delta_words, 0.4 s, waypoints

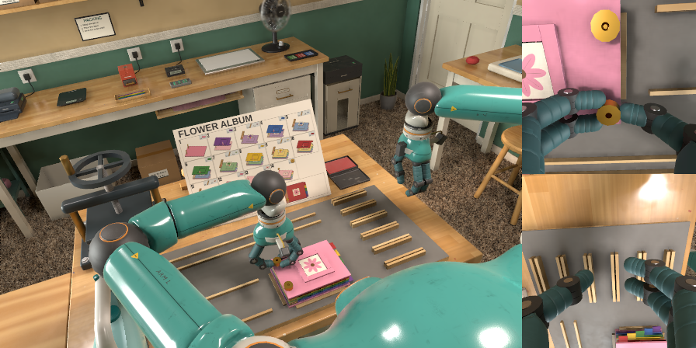R 310 610 745, -1 100 1, 34 1 -94, 30, tips 0 -24 145, 12 23 146, -12 23 147. L -30 698 590, 0 100 1, -97 1 -25, 11, tips 0 17 130, 12 -11 131, -12 -12 130. Base. Camera 1638, -6 59 81, 100 10 0

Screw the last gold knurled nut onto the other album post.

R right 0 open 1t500500500i500500500m500500500 L right 2 away 1 close 11t500497498i500502499m500502499 B500500500
